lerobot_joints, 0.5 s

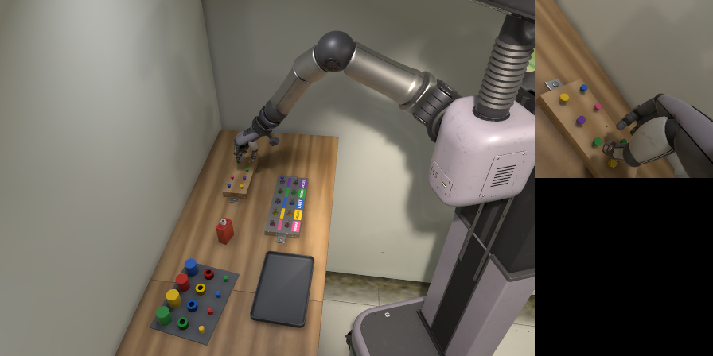R joints 125 13 -32 96 -65 26 64, 524 -405 78, 4 -1 -100, 97 -26 5, 12, tips 13 22 105, 13 56 105, 6 37 62, -8 33 55. Torso joints 817. Base. Camera 611 619 889, -11 -74 -66, -98 20 -6
{"j1.pos": 125.3, "j2.pos": 13.3, "j3.pos": -31.8, "j4.pos": 95.6, "j5.pos": -64.9, "j6.pos": 25.6, "j7.pos": 63.7, "grip.pos": 15, "thumb_x.pos": 13.0, "thumb_y.pos": 22.0, "thumb_z.pos": 104.8, "index_x.pos": 12.8, "index_y.pos": 56.1, "index_z.pos": 105.4, "middle_x.pos": 5.7, "middle_y.pos": 36.6, "middle_z.pos": 61.9, "ring_x.pos": -8.3, "ring_y.pos": 33.5, "ring_z.pos": 55.1, "t1.pos": 816.7, "forward.pos": 0.0, "left.pos": 0.0, "turn_left.pos": 0.0}

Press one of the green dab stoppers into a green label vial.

{"j1.pos": 119.5, "j2.pos": 13.5, "j3.pos": -30.9, "j4.pos": 93.4, "j5.pos": -58.0, "j6.pos": 27.6, "j7.pos": 59.1, "grip.pos": 2, "thumb_x.pos": 13.1, "thumb_y.pos": 30.0, "thumb_z.pos": 102.8, "index_x.pos": 13.1, "index_y.pos": 49.5, "index_z.pos": 103.6, "middle_x.pos": 5.6, "middle_y.pos": 36.6, "middle_z.pos": 59.3, "ring_x.pos": -8.3, "ring_y.pos": 33.9, "ring_z.pos": 52.9, "t1.pos": 816.7, "forward.pos": 0.0, "left.pos": 0.0, "turn_left.pos": 0.0}
